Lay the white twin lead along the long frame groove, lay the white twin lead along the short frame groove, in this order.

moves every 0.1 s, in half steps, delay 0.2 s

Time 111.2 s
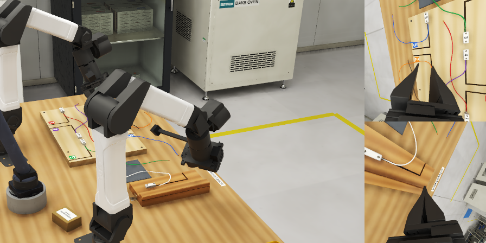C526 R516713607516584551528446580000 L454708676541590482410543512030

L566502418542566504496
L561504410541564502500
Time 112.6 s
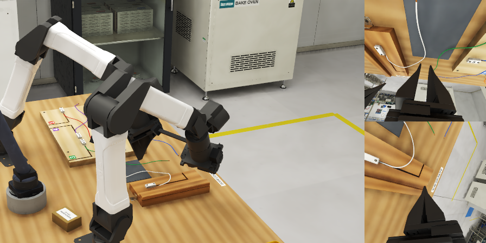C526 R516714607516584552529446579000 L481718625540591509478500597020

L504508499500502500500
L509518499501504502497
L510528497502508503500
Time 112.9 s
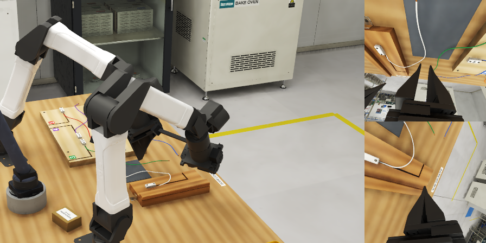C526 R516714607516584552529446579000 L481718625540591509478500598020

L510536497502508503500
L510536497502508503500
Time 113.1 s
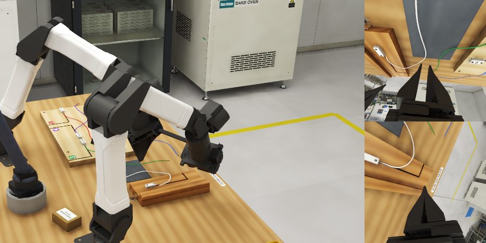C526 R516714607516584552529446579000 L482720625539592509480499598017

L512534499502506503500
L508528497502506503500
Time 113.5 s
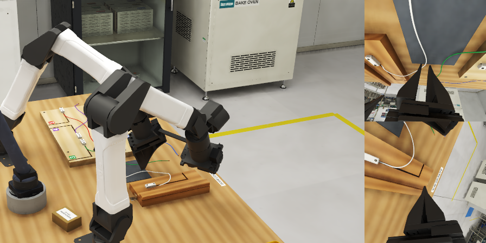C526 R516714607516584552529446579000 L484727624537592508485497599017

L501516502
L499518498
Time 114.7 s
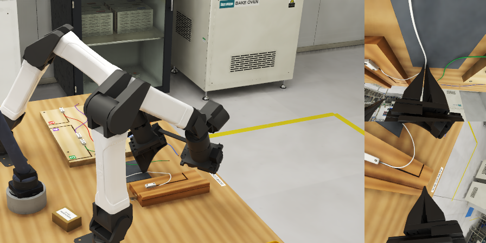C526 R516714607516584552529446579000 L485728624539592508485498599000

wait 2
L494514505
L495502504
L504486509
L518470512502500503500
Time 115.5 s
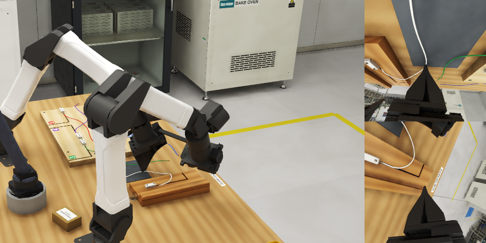C526 R516714607516584552529446579000 L485726624538592508485497599000

L529476513
hold
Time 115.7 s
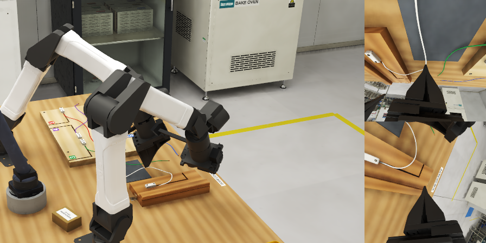C526 R516714607516584552529446579000 L489723625538592508485497599000

hold
hold
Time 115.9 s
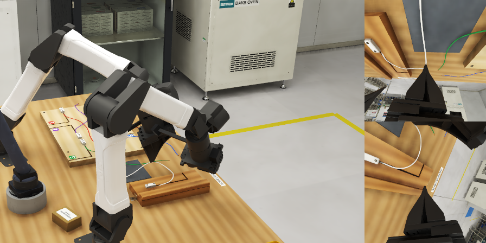C526 R516714607516584552529446579000 L491720626538592508485497599000

L501502502498502501500
L506498505494506502500
L517492510488512501500
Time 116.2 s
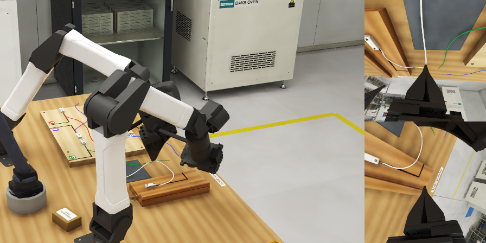C526 R516714607516584552529446579000 L491720626538592508485497599000

L533482518480522497500
R498500501 L549474524476532495500
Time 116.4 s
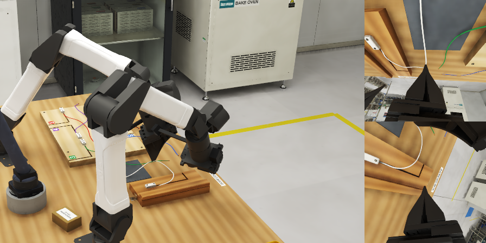C526 R516714607516584552529446579000 L492720627538592505488500599000

R495504504497498500500 L568476522481534491500
R492512506491496501500 L585484515492532486500
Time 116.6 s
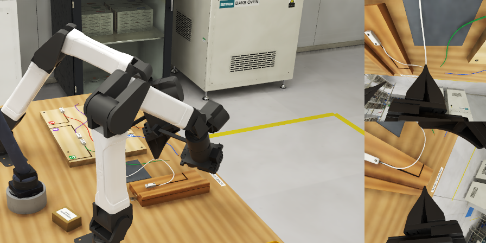C526 R516714607516584552529446579000 L496717629539592495496507600000

R493526507485494503500 L594494504499530478500
R493536510481492504500 L596500493502528472500
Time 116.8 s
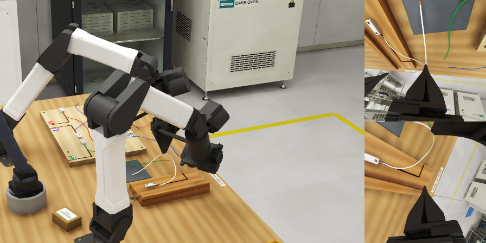C526 R515714607516585551528447580000 L503715631542590485508513599000

R492536513482492503500 L592506481502524469500
R495530514487494502500 L590510475498518467500
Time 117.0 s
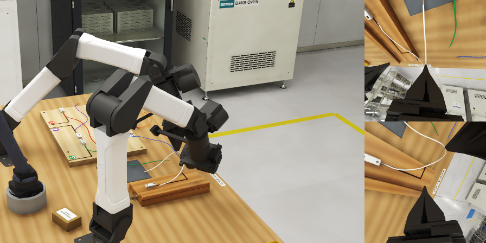C526 R515717608514588546527452583000 L513714631548586481520511597000

R498520511 L577512467493514470500
R499514508497498500500 L565512463491510474500
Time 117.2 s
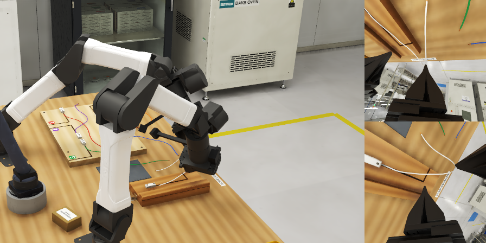C526 R514720609512590541525457587000 L522714629556580477528508596000

L554512469494506477500
L541510478494504482500
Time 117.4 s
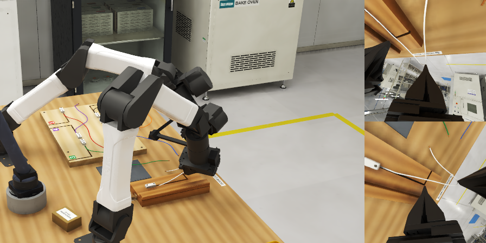C526 R514722610511591540525459588000 L529716626562574473533507594000

L533506491496502484500
L526500498
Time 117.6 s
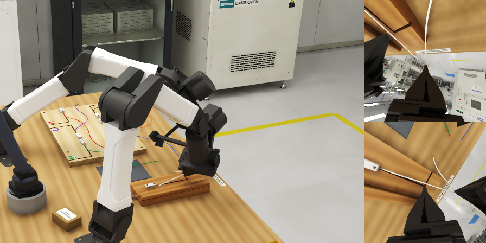C526 R514723611511591540524459588000 L533717622565569470535508593000

L520498503500498490500
hold
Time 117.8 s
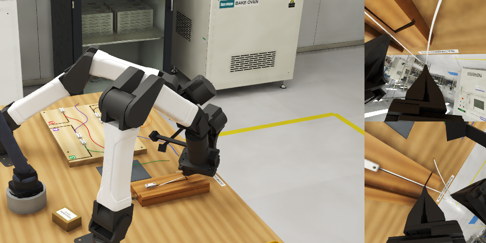C526 R514723610511591540524459588000 L535719621567567467537509593000

L517490507
hold
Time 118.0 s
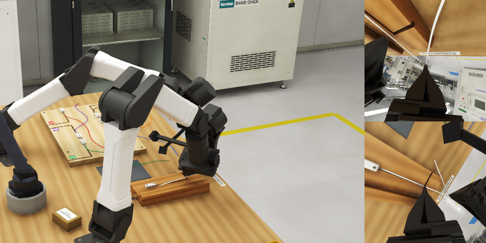C526 R514723611511591540524459588000 L535719621567566467537509593000

hold
R501504502 L519490506
R503506500 L518494504
L517496507
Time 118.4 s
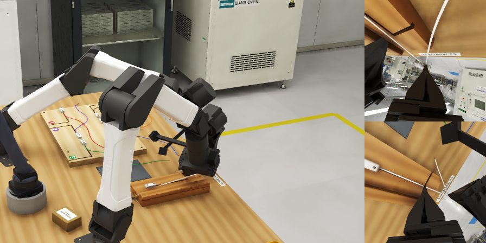C526 R514723610511591540524459588000 L535719620567567467537509593000

R498506501 L519498509
R500510500 L517498510
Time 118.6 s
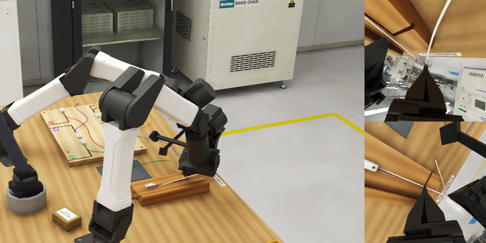C526 R514723611511591540525459588000 L535719620567566467537509592000

R502514499
R497516500
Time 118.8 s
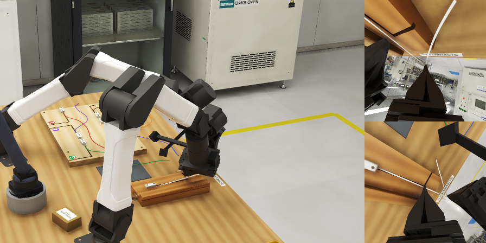C526 R514723611511591540524459588000 L535720620567566467537509592000

R499516498
R500516500
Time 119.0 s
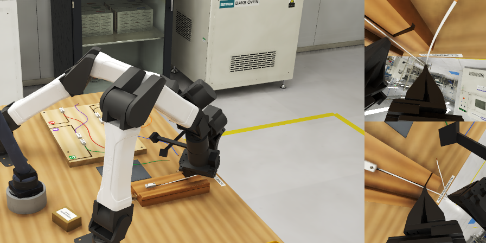C526 R514724611511591540524459588000 L535720620567566467537509592000

R499518498
R499518498
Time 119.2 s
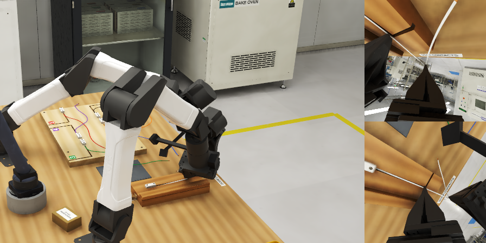C526 R514725611511591540524458588000 L535720620567566467537509592000

R499522498
R499524498
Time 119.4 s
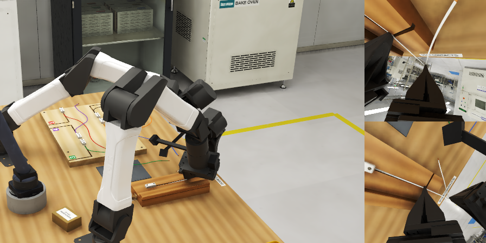C526 R514726611511591540524458588000 L535720620567566467537509592000

hold
hold
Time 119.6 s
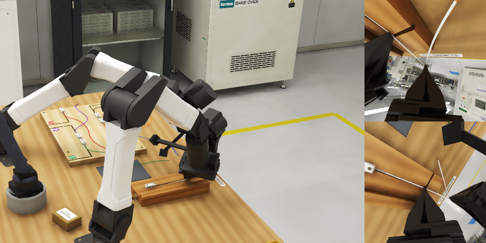C526 R514726611511591541524458587000 L535720620567566467537509592000

L509498513503496498500
L501502519507496503500
L487506529510494510500
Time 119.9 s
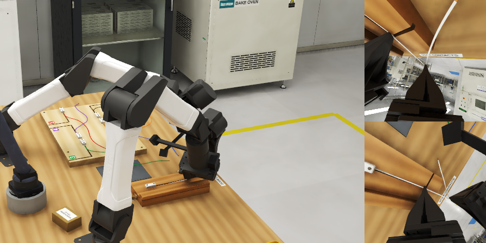C526 R514726611511591541524458587000 L535720621567567467537509593000

L470508541513494518500
L460510546514494522500
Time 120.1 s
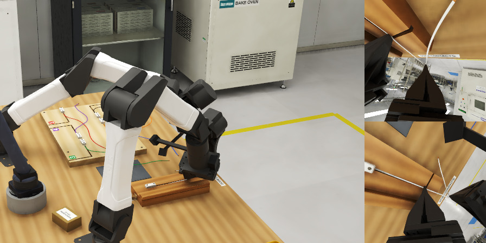C526 R514726611511591541524458587000 L534721622565570470535507593000

L454506546512494523500
L448504537512496523500
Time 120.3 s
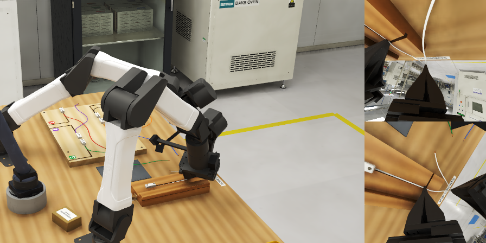C526 R514726611511591541524458587000 L528722628558577475532506594000

L446500531511498522500
L448496523511498519500
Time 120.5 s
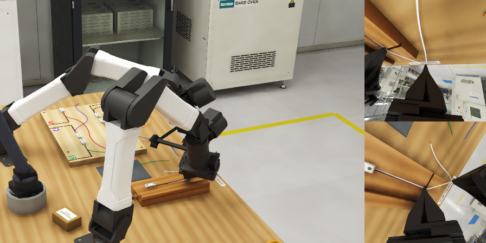C526 R514726611511591541524458587000 L524724630553582478531505595000

L451496518509498516500
L463496517505498511500
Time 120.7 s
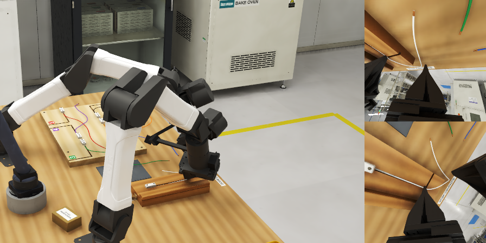C526 R514726611511591541524458587000 L519724632547586481531504595000

L474498509503500508500
hold
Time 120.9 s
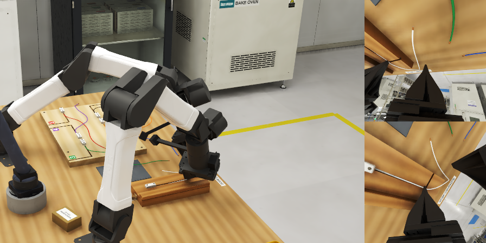C526 R514726611511591541524458587000 L514724634543589483530504595000

hold
hold
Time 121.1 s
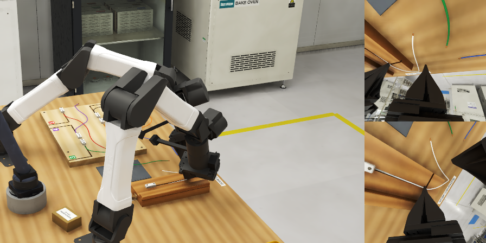C526 R514726611511591541524458587000 L514724634541589483530504595000

L505494496502494499510
L513492488504488495514
L526494481505480494500
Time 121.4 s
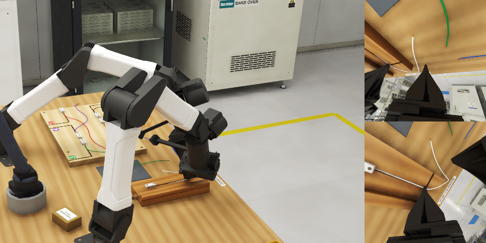C526 R514726611511591541524458587000 L514725633541590484530504595000

L530500473507476493500
L527506473505478494500
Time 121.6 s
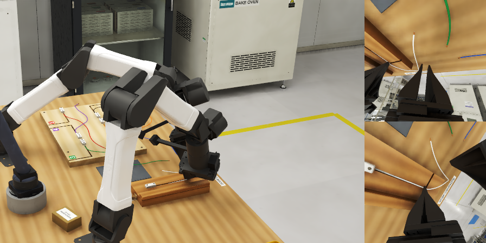C526 R514726611511591541524458587000 L515723632544589487525502597014

L516508478504482495500
L509508489
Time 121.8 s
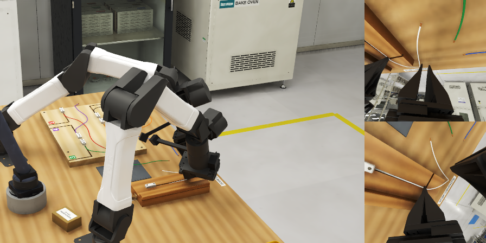C526 R514726611511591541524458587000 L518723630547588493516499599014

hold
hold
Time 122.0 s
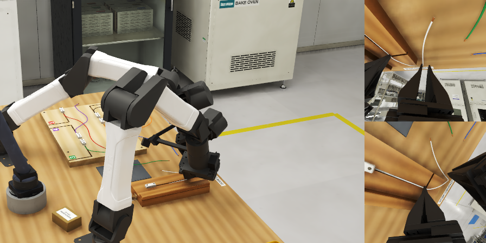C526 R514726611511591541524458587000 L520724628549587496511498599014

L505506496
L508512494
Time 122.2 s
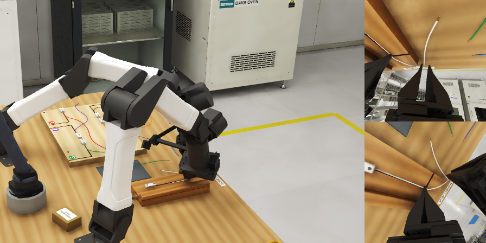C526 R514726611511591541524458587000 L520724628549587497510498599014

L507516493
L506520491
